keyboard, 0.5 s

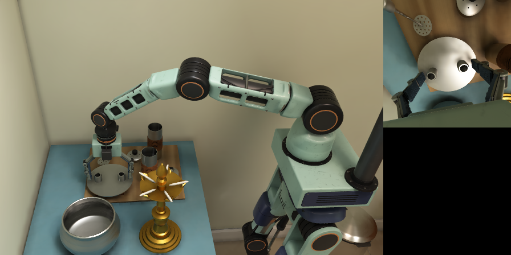R -234 1009 988, -1 100 0, 99 1 12, 131. Base. Camera 1053, 4 61 79, 100 -6 0

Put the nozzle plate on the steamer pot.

> x33
